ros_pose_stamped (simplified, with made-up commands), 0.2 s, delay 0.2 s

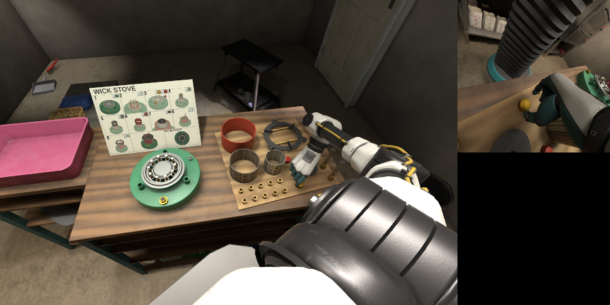R 208 -544 57, 0 0 -100, -18 98 1, 27, tips 15 18 125, 15 76 125, 6 44 74, -10 40 66, -22 39 59. Base. Head -39 52. Camera 49 -54 775, 49 -38 -79, -62 -78 0
pose: {position: {x: 0.2077, y: -0.5445, z: 0.0573}, orientation: {x: 0.093, y: -0.996, z: -0.003, w: 0.001}}
gripper: {position: 0.0268}
thumb: {thumb_x: 0.0149, thumb_y: 0.0180, thumb_z: 0.1247}
index: {index_x: 0.0152, index_y: 0.0759, index_z: 0.1251}
middle: {middle_x: 0.0063, middle_y: 0.0436, middle_z: 0.0743}
ring: {ring_x: -0.0100, ring_y: 0.0403, ring_z: 0.0661}
little: {little_x: -0.0215, little_y: 0.0386, little_z: 0.0592}
base: {forward: 0.0000, left: 0.0000, turn_left: 0.000}
head: {pan: -0.674, tilt: 0.901}

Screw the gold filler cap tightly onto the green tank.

pose: {position: {x: 0.2096, y: -0.5465, z: 0.0389}, orientation: {x: 0.097, y: -0.995, z: 0.000, w: -0.003}}
gripper: {position: 0.0263}
thumb: {thumb_x: 0.0150, thumb_y: 0.0180, thumb_z: 0.1247}
index: {index_x: 0.0152, index_y: 0.0760, index_z: 0.1251}
middle: {middle_x: 0.0063, middle_y: 0.0436, middle_z: 0.0747}
ring: {ring_x: -0.0101, ring_y: 0.0406, ring_z: 0.0665}
little: {little_x: -0.0213, little_y: 0.0385, little_z: 0.0591}
base: {forward: -0.0001, left: -0.0001, turn_left: 0.000}
head: {pan: -0.673, tilt: 0.901}
